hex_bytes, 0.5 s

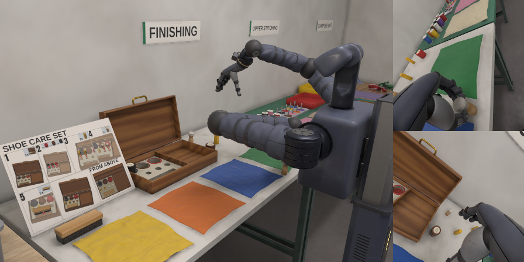R 151 341 1533, 0 100 0, -74 0 67, 96, tips 15 -12 123, 21 106 124, 4 106 125, -13 107 122, -28 104 102. L 409 617 1407, 0 100 0, -4 0 -100, 21, tips 15 -27 124, 24 -63 126, 6 -63 125, -10 -40 62, -21 -39 56. Base. Camera 680, 1 33 94, 100 -3 0

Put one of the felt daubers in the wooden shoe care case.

8008008008008008000008008008008008008008008008008008008008008008007F8809776800800800F077FE7F38008008008008018127F28027F57CC7F67F97DF800800800
